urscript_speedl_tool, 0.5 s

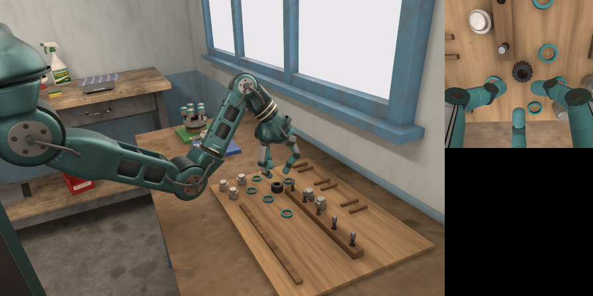R 101 431 745, 0 100 0, -98 0 21, 38, tips 0 -27 153, 23 13 153, -24 14 153. Base. Camera 498, -4 43 90, 99 10 0

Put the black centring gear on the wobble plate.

speedl(in_tool([0.028, -0.006, -0.007, 0.00, 0.01, -0.63]), a=5)
rq_move(190)
set_thumb([0.000, 0.000, 0.000])
set_index([0.000, 0.000, 0.000])
set_middle([0.000, 0.000, 0.000])
set_base([0.000, 0.000, 0.000])
